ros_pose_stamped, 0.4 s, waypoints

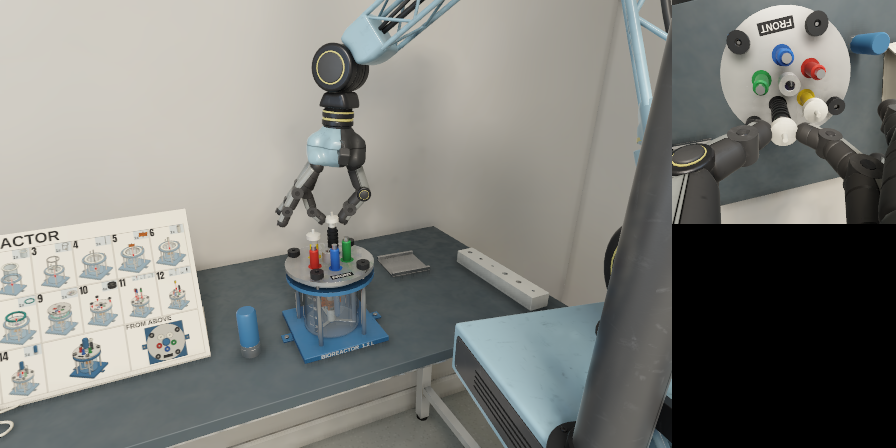R 493 351 249, 1 10 -100, 9 99 10, 21, tips 0 -23 174, 30 98 175, 0 21 177, -30 103 173. Base. Camera -278 473 535, 92 -15 -37, -18 -98 -4
pose: {position: {x: 0.4933, y: 0.3505, z: 0.2488}, orientation: {x: 0.043, y: 0.998, z: 0.049, w: 0.001}}
gripper: {position: 0.0208}
thumb: {thumb_x: 0.0000, thumb_y: -0.0232, thumb_z: 0.1738}
index: {index_x: 0.0303, index_y: 0.0984, index_z: 0.1753}
middle: {middle_x: 0.0000, middle_y: 0.0209, middle_z: 0.1773}
ring: {ring_x: -0.0303, ring_y: 0.1032, ring_z: 0.1733}
base: {forward: 0.0000, left: 0.0000, turn_left: 0.000}

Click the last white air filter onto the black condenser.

pose: {position: {x: 0.4934, y: 0.3508, z: 0.2466}, orientation: {x: 0.043, y: 0.998, z: 0.050, w: 0.001}}
gripper: {position: 0.0217}
thumb: {thumb_x: 0.0000, thumb_y: -0.0242, thumb_z: 0.1738}
index: {index_x: 0.0303, index_y: 0.0983, index_z: 0.1753}
middle: {middle_x: 0.0000, middle_y: 0.0214, middle_z: 0.1776}
ring: {ring_x: -0.0303, ring_y: 0.1047, ring_z: 0.1728}
base: {forward: 0.0001, left: 0.0000, turn_left: 0.000}
